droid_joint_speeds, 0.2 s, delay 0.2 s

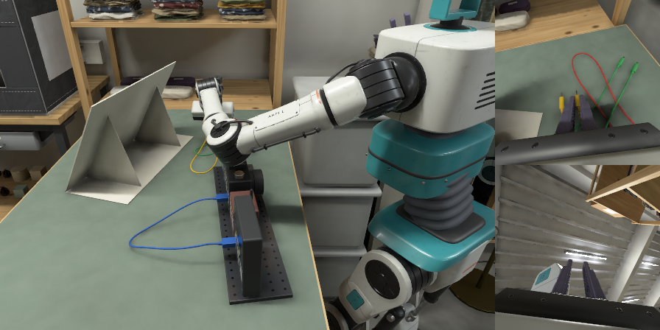R joints -17 8 -8 137 -18 49 -39, 285 -131 406, 16 36 92, 62 69 -38, 26. L joints 51 42 -46 76 -110 62 -18, 651 254 17, 47 -36 -81, -60 -80 0, 11. Torso joints 377. Base. Camera -362 783 549, 73 -47 -51, -54 -84 1

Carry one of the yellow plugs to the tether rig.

[-0.01, 0.00, 0.00, 0.00, 0.00, 0.00, 0.00, 0.80, 0.16, 0.08, 0.04, 0.17, 0.04, 0.23, 0.14, 1.00, 0.000, 0.000, 0.000, 0.00]
